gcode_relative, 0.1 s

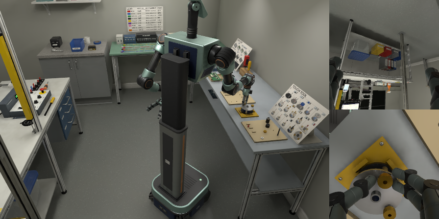R 561 -203 926, 0 -1 -100, 97 25 0, 25, tips 0 -22 146, 12 20 147, -12 20 147. L -28 299 882, -76 10 -65, -14 -99 0, 126, tips 0 75 145, 12 -74 147, -12 -74 147. Base. Camera -1138 -912 1964, 60 59 -54, 69 -72 -1

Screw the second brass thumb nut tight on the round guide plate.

T1 G91 G1 X0.0 Y-0.6 Z0.0 A0.0 B0.0 C12.2 S24.8
